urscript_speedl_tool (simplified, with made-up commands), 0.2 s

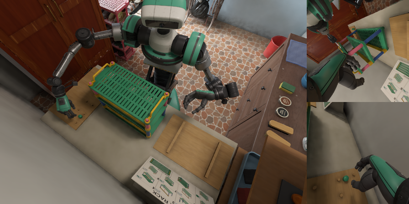R -509 890 389, 1 100 1, 24 0 -97, 37, tips 15 21 124, 23 73 126, 7 73 126, -10 40 66, -22 39 60. L 196 705 324, -67 22 -71, 65 -27 -71, 34, tips 15 -22 124, 21 -71 125, 4 -71 125, -13 -72 121, -27 -74 109. Base. Camera 1820, 1 89 46, 100 -1 0

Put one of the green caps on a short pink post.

right: speedl(in_tool([-0.003, -0.001, 0.151, -0.04, -0.03, 0.08]), a=5)
right: rq_move(154)
right: set_thumb([0.000, 0.000, 0.000])
right: set_index([0.000, 0.000, 0.000])
right: set_middle([0.000, 0.000, 0.000])
right: set_ring([0.000, 0.000, 0.000])
right: set_little([0.000, 0.000, 0.000])
left: speedl(in_tool([0.000, 0.000, 0.000, 0.00, 0.00, 0.00]), a=5)
left: rq_move(166)
left: set_thumb([0.000, 0.000, 0.000])
left: set_index([0.000, 0.000, 0.000])
left: set_middle([0.000, 0.000, 0.000])
left: set_ring([0.000, 0.000, 0.000])
left: set_little([0.000, 0.000, 0.000])
set_base([0.000, 0.000, 0.00])
